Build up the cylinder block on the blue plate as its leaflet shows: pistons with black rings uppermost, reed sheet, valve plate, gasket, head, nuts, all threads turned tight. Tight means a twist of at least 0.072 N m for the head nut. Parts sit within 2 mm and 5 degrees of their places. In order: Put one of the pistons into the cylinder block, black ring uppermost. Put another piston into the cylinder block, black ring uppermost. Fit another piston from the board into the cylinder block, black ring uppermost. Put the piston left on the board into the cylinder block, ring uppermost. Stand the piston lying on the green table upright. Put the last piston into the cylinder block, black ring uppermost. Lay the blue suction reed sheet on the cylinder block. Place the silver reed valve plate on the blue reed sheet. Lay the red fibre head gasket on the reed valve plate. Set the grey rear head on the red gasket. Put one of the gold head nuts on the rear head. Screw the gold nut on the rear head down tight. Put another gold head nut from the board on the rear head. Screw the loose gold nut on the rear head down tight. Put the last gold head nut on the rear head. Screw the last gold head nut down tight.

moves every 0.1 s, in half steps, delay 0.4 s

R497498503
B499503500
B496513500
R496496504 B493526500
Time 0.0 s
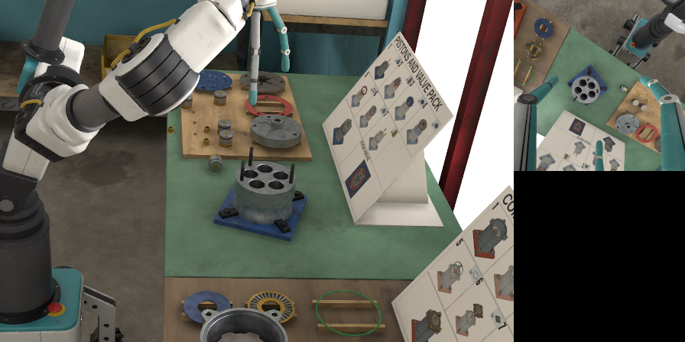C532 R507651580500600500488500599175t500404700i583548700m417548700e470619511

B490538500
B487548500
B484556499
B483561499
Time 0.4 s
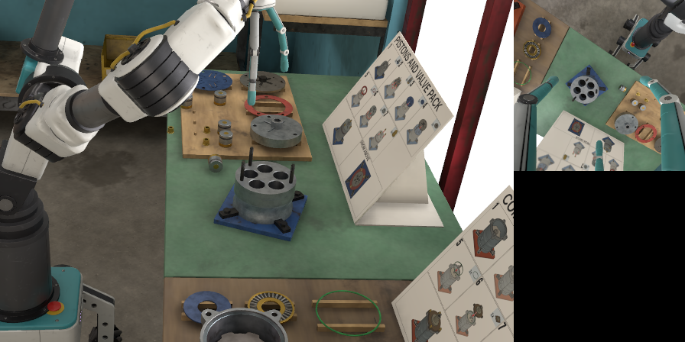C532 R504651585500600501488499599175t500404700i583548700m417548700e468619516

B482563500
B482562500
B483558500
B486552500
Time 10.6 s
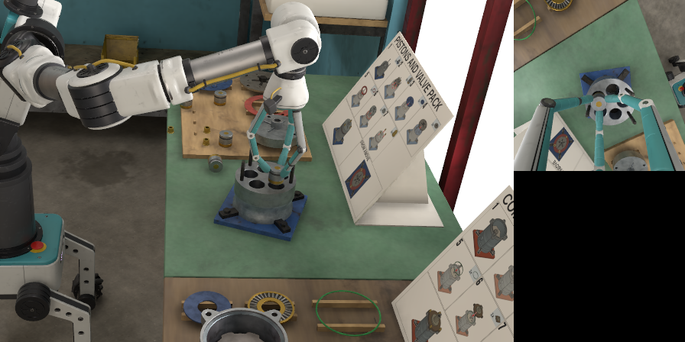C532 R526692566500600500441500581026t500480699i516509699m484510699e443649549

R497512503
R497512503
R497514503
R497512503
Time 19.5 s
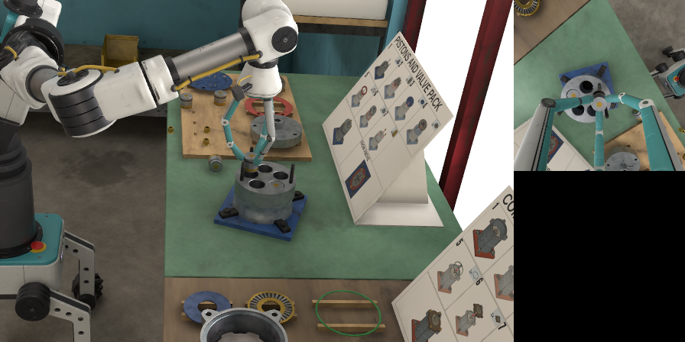C532 R513692575500600500451500587026t500481699i517509700m483509700e435651544

R499504501
R499508501
R497510503
R497510503
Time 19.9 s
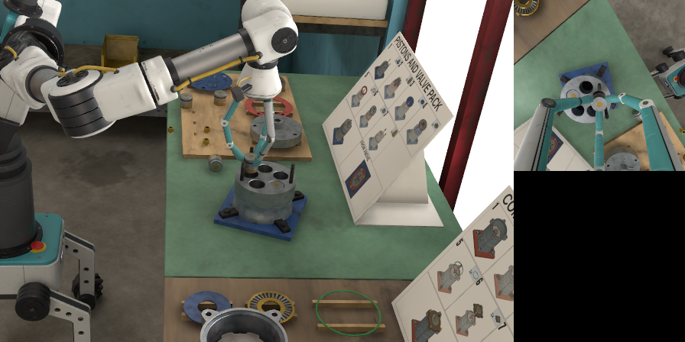C532 R513692575500600500451500587026t500481699i517510700m483509700e435651544

R497510503
R499512501
R499512501
R497512503
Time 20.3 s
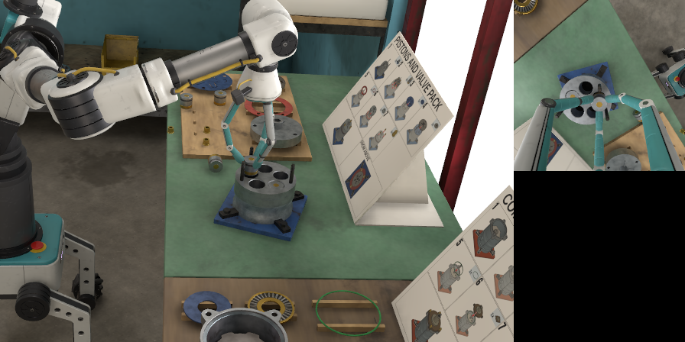C532 R513694575500600500451500587026t500481699i517510700m483509700e435652543

R497510503
R497510503
R499510501
R499510501t500507498i489494496m511494496
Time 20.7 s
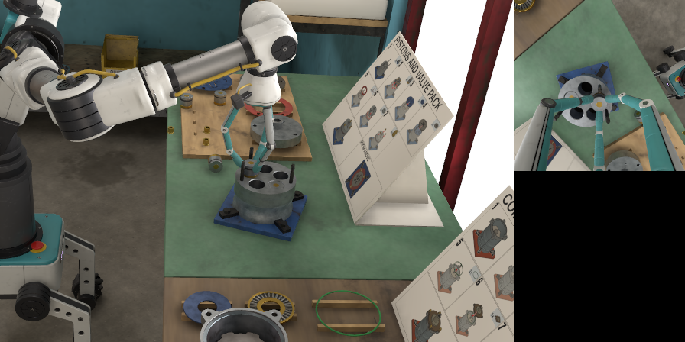C532 R513696575500600500451500587026t500481699i517510700m483509700e435653543

Rt500502499i497498499m503499499
R496502502t500499500i501500500m499500500
Rt500499500i501501500m499501500
Rt500498500i501501500m499501500
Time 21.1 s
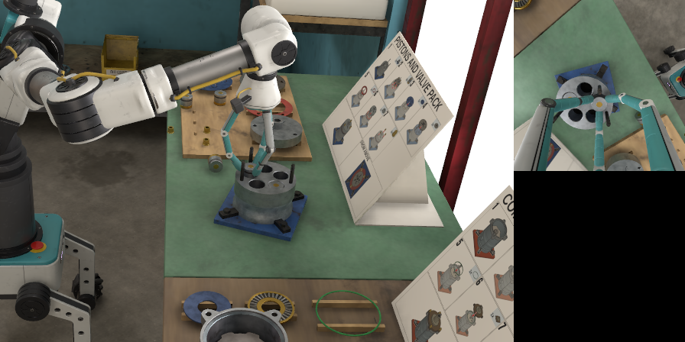C532 R513698575500600500451500587026t500481699i517510700m483509700e435654542

Rt500498500i502501500m498501500
Rt500496500i504502500m496502500
hold
hold
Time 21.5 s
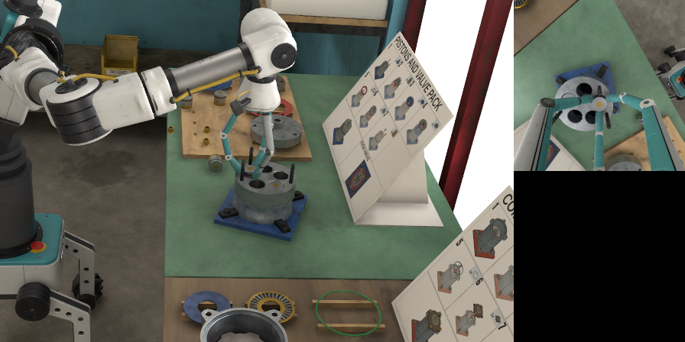C532 R513699575500600500451500587031t500478699i519511700m481511700e435654542

hold
Rt500499501
hold
hold
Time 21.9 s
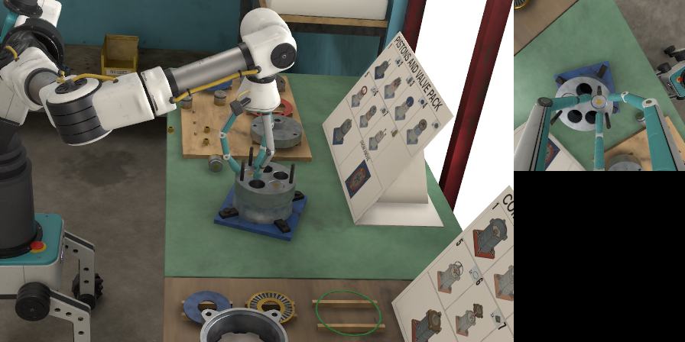C532 R513699575500600500451500587039t500474700i522513700m477513700e435654542

hold
R499478501
R497454503t500498500i502501500m498501500e505478510
R495418512
R488398525
R472408569
R453434614500498500500
R439464650e520472523
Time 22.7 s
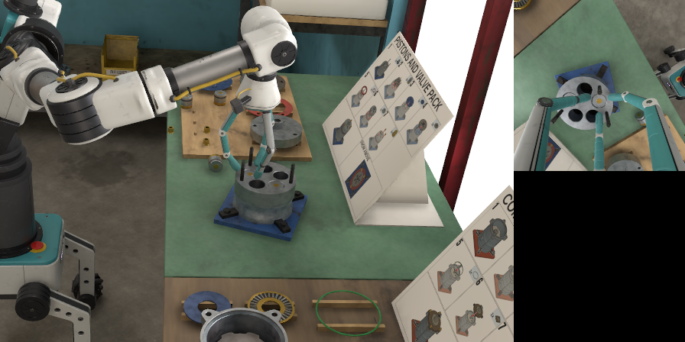C532 R513695575500600500451500587042t500473700i523514700m477513700e435652543

R433482669500496500500e523472526
R431492675e530470533
R429496676500496500500e536466541
R429498676e542464549
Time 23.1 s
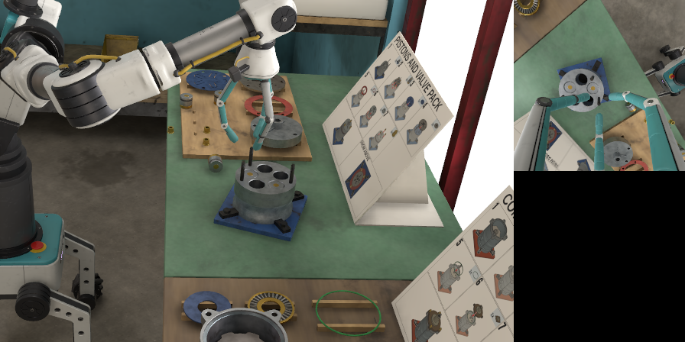C532 R509683585500600500451500587043t500472700i524514700m476514700e438646547

R428498675501496501500e545460557
R427498676e550456570
R427500676e551452578
R429506676501496501500
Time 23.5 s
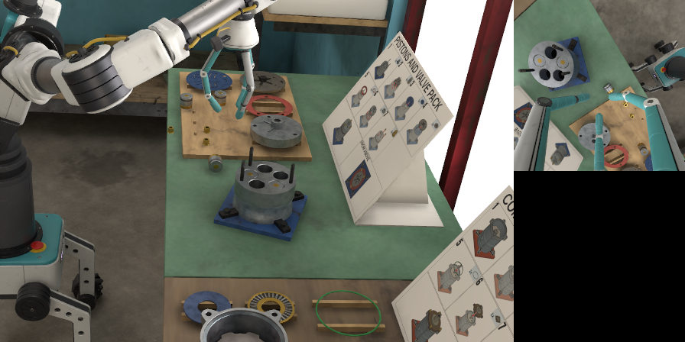C532 R498681615501600499449501586043t500472700i524514700m476514700e443639553

R431514675
R432532670
R434552662503496500500e553474602
R443574637
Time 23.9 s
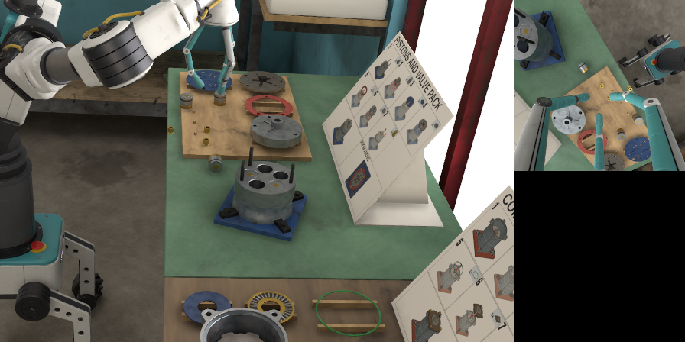C532 R487681643501600499448501585043t500472700i524514700m476514700e451631566

R454590607
R469588567
R483578536
R491556516
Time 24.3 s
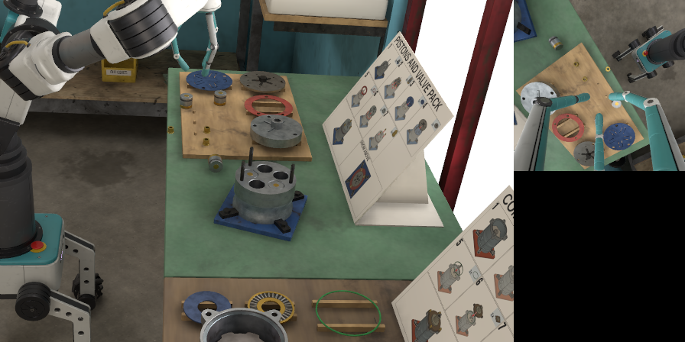C532 R478688668501600499446501584043t500472700i524514700m476514700e460625583

R495538506501498501500
R497522503
R497512503
R499506501
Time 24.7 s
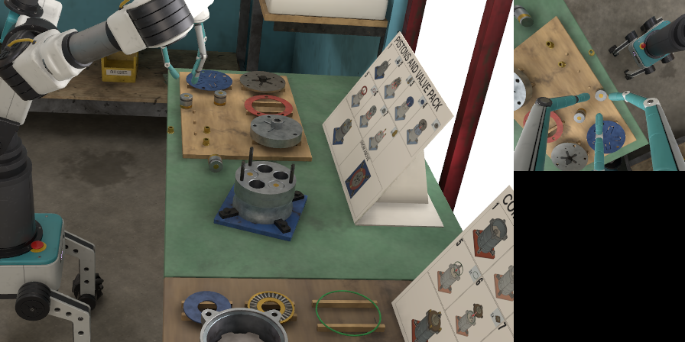C532 R474700677501600499446501584043t500472700i524514700m476514700e465627589

hold
hold
hold
R497514500
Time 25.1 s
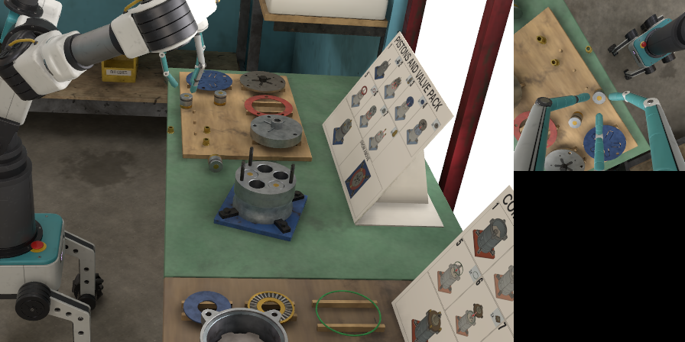C532 R474704677500600500445500583043t500472700i524514700m476514700e466629589

R496528499
R496540499
R497542500
R497530503
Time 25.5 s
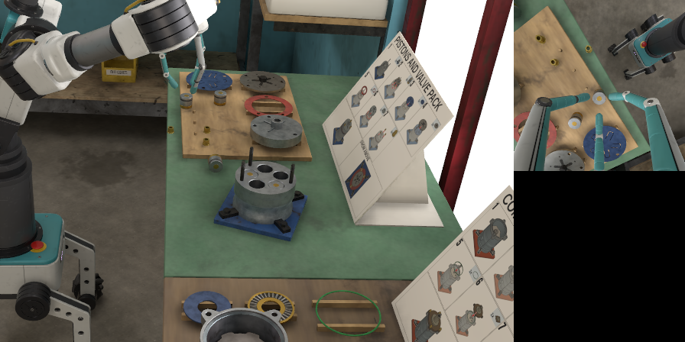C532 R474706677500600500445500583043t500472700i524514700m476514700e466629589

hold
hold
Rt500504500i497498500m503498500
Rt500506500i495497500m505497500
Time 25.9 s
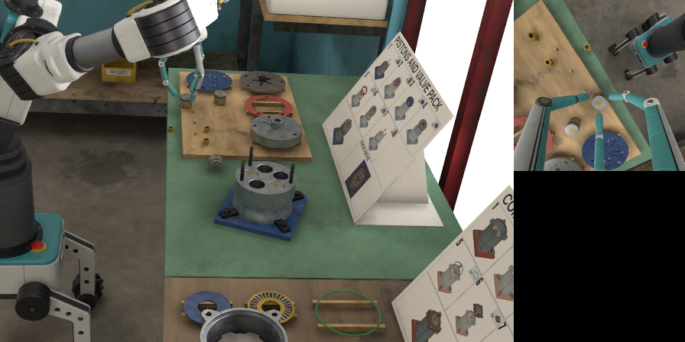C532 R474712677500600500445500584043t500472700i524514700m476514700e467632589

Rt500506500i495497500m505497500
Rt500506500i495497500m505497500
Rt500506500i495497500m505497500
Rt500506500i495497500m505497500
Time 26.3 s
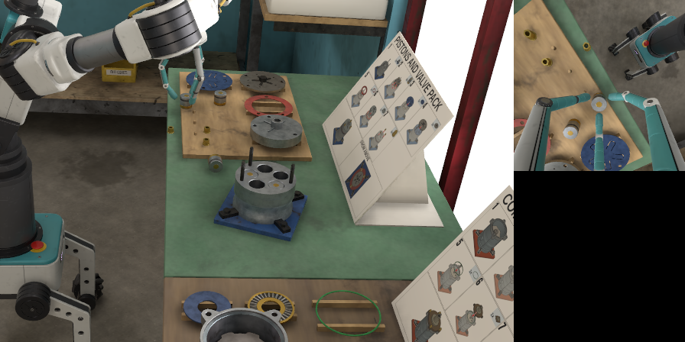C532 R474712677500600500445500583035t500477700i521512700m479512700e467632589

Rt500504498i496498498m504498498
Rt500508497i490494496m510494496
Rt500512495i484491493m516491493
Rt500513496i483490494m518490494
R497498500m517490494
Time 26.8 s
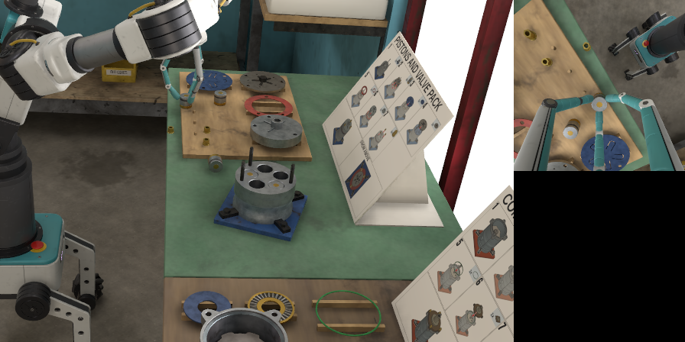C532 R474712677500600500445500583028t500481701i518510701m482510701e467632589

hold
hold
hold
R499478501e491488495
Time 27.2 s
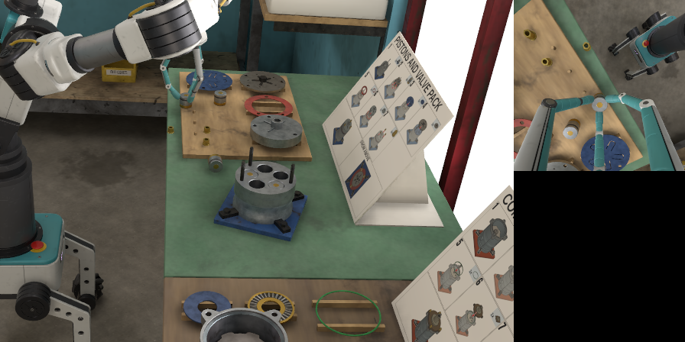C532 R474712677500600500445500583026t500482699i517510699m483510700e467632589

R499454501e487482494
R501416496e477470490
R505388486500498500500
R515366460500496500500
R525358428500494500500
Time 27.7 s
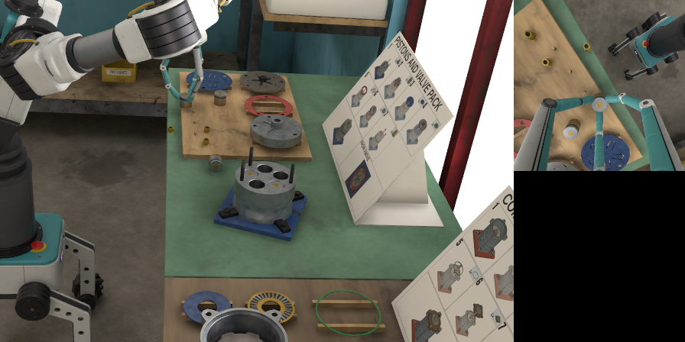C532 R474709677500600500445500583026t500482699i517510699m483510700e466631588

R537372393500492500500
R549396366500492500500
R556428346500490500500e447532398
R561454334499492499500e445540399
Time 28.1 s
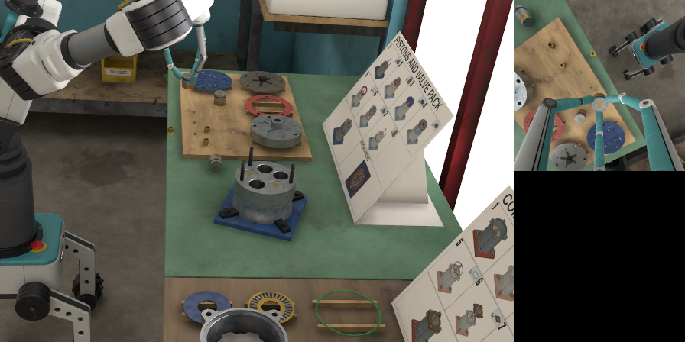C532 R477689670500600500443500582026t500482699i517510699m483510700e461626584

R564474328497492500500
R562488327497492500500
R565494327497492500500
R565498327499492499500e457554431
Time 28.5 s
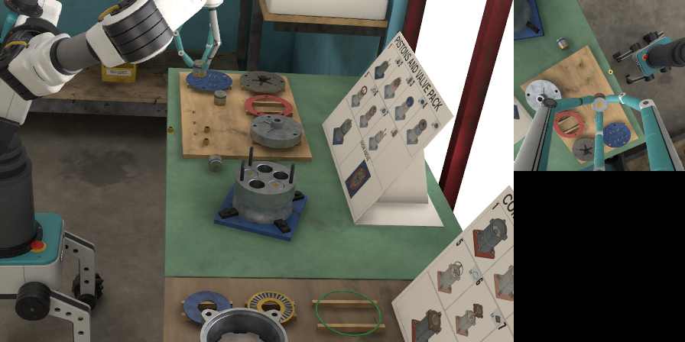C532 R486678646500600501439499579026t500482699i517510699m483510700e453629569

R565498327499492499500e455544440
R564498326497492497500
R564498326496492499500
R564498326496492499500e475524472
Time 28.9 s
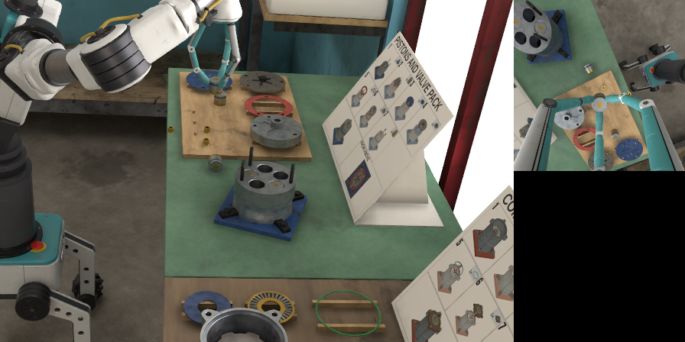C532 R496677619500600501436499577026t500482699i517510699m483510700e445638556

R566498325497492500500e475512480
R564504331499492499500e484504488
R554526354499492499500
R542552385497494497500
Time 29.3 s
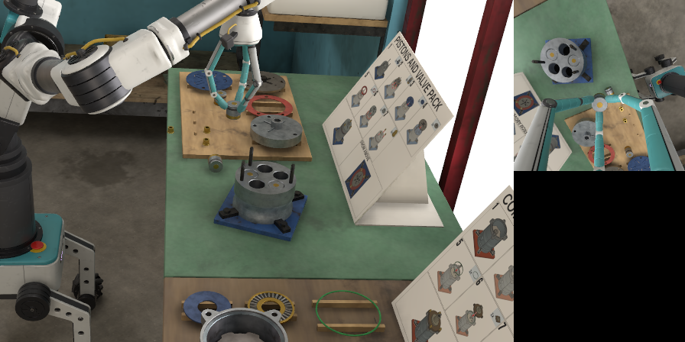C532 R505677594500600501433499574026t500482699i517510699m483510700e439643549

R526566429
R514566464
R504552490t500511497i483491494m518491494
R499536499
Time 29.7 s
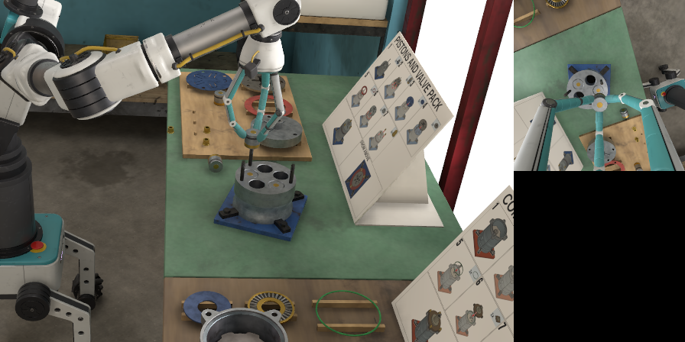C532 R515682568499600501430499571026t500482699i517510699m483510700e437645547

R499520501
R497510503
R497504503
hold
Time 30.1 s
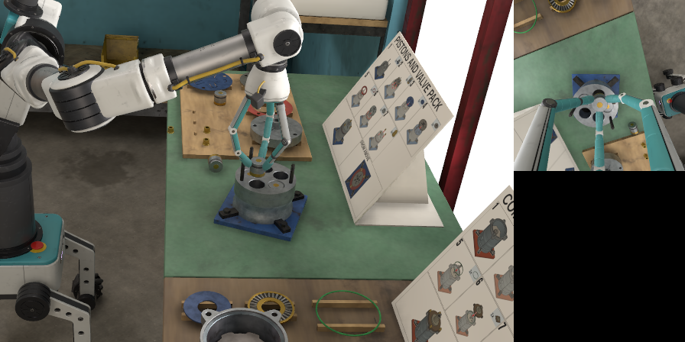C532 R516690565500600500429500571026t500482699i517510699m483510700e435650544

hold
hold
R497498503
R499502501
